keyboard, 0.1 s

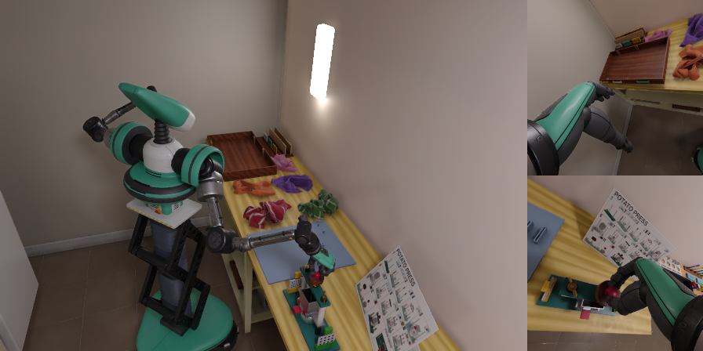R 237 963 928, -13 99 3, 99 13 6, 15, tips 14 29 124, 23 58 125, 7 61 124, -10 43 56, -22 42 51. L -468 794 1834, 0 100 0, -50 0 -87, 96, tips 15 12 123, 21 -106 124, 4 -106 125, -13 -107 122, -28 -104 102. Base. Camera 2044, 2 52 86, 100 -4 0

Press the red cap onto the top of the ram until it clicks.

R> x15 thumb 0 -1 1
